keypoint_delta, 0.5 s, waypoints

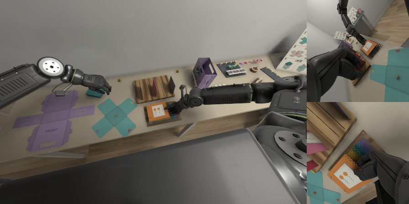R 75 568 275, -92 37 -12, 34 92 20, 0, tips 14 39 101, 18 48 104, 4 47 102, -10 55 102, -24 57 92. L -237 415 293, 12 98 13, -99 12 -4, 11, tips 12 -28 105, 20 -51 106, 5 -51 105, -8 -34 55, -18 -33 50. Base. Head -12 60. Camera 1420, 0 87 50, 100 0 0

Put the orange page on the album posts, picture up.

R491469499520550502534552506t500497501i500504500m500503500r500503500l500503500 L500500500495501500504500500t500500500m500500500l500500500 B500500500 E500500
